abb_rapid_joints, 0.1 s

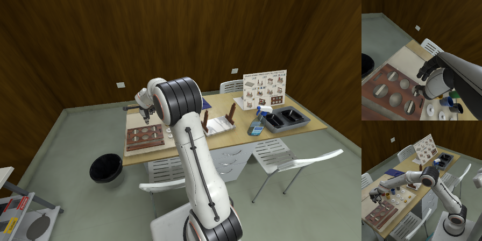R joints -4 31 95 -28 23 25, 764 48 125, -1 1 -100, 99 -14 -1, 25, tips 21 44 177, 33 89 178, 9 90 178, -14 57 94, -30 56 85. Torso joints 473. Base. Head -24 43. Camera 18 123 794, 66 -29 -69, -40 -91 0
MoveAbsJ [-4.4,31.1,94.6,-27.6,23.0,25.2], vmax, fine, tool0;
g_MoveTo 24.6;
Set_thumb [21.2,43.7,176.6];
Set_index [33.4,89.2,178.0];
Set_middle [8.9,89.9,178.0];
Set_ring [-13.7,56.8,94.0];
Set_little [-30.1,55.6,84.8];
Set_torso [472.9];
Set_base [0.0,0.0,0.0];
Set_head [-23.9,43.5];

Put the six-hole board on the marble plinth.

MoveAbsJ [-4.9,31.7,94.5,-29.2,22.7,27.6], vmax, fine, tool0;
g_MoveTo 55.2;
Set_thumb [21.2,25.6,176.6];
Set_index [33.4,107.3,178.0];
Set_middle [8.9,106.8,177.9];
Set_ring [-13.7,56.8,94.1];
Set_little [-29.8,55.4,84.6];
Set_base [0.0,-0.2,0.0];
Set_head [-24.0,43.5];
